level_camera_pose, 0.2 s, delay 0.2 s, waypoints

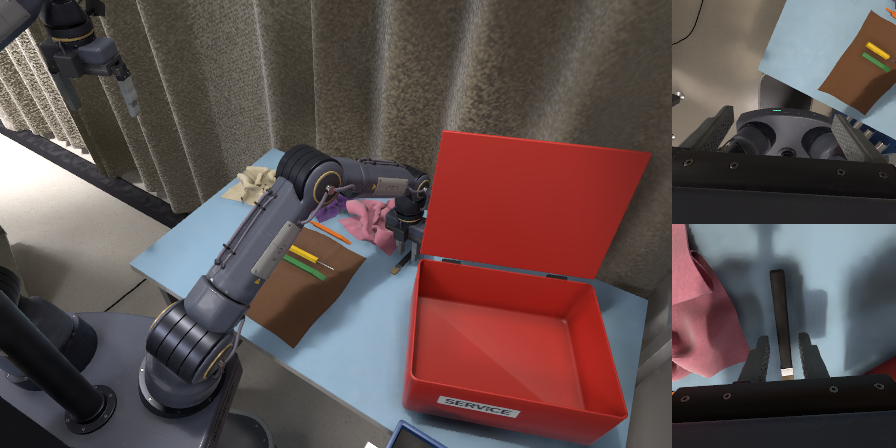R 187 846 717, 9 99 -8, 75 -12 -65, 32. L -432 418 713, 0 100 0, 98 0 -18, 110. Base. Camera 868, 0 72 70, 100 0 0
R547711429509599492575488435032 L392604428500600500598500482110 B500500500

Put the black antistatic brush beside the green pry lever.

R547713429509599492575488435032 L392605428500600500598500482110 B500501500
